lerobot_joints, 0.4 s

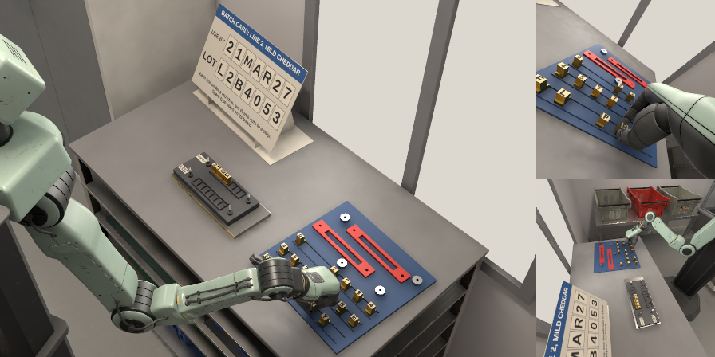R joints 68 13 107 21 -89 -31, 356 -458 821, 0 0 -100, 84 -54 0, 0, tips 20 43 148, 22 71 150, 8 53 84, -13 49 74. Torso joints 587. Camera -517 -743 2249, 62 28 -73, 42 -91 0
{"j1.pos": 68.3, "j2.pos": 12.7, "j3.pos": 107.5, "j4.pos": 20.6, "j5.pos": -89.0, "j6.pos": -30.5, "grip.pos": 0, "thumb_x.pos": 19.7, "thumb_y.pos": 42.8, "thumb_z.pos": 148.3, "index_x.pos": 21.7, "index_y.pos": 70.7, "index_z.pos": 149.7, "middle_x.pos": 7.9, "middle_y.pos": 52.8, "middle_z.pos": 84.1, "ring_x.pos": -13.4, "ring_y.pos": 48.7, "ring_z.pos": 74.3, "t1.pos": 586.8}

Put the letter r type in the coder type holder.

{"j1.pos": 66.7, "j2.pos": 15.1, "j3.pos": 113.9, "j4.pos": 20.3, "j5.pos": -96.7, "j6.pos": -25.9, "grip.pos": 0, "thumb_x.pos": 20.8, "thumb_y.pos": 53.3, "thumb_z.pos": 145.1, "index_x.pos": 23.3, "index_y.pos": 60.3, "index_z.pos": 146.2, "middle_x.pos": 8.0, "middle_y.pos": 52.9, "middle_z.pos": 77.4, "ring_x.pos": -13.4, "ring_y.pos": 50.0, "ring_z.pos": 69.4, "t1.pos": 586.8}
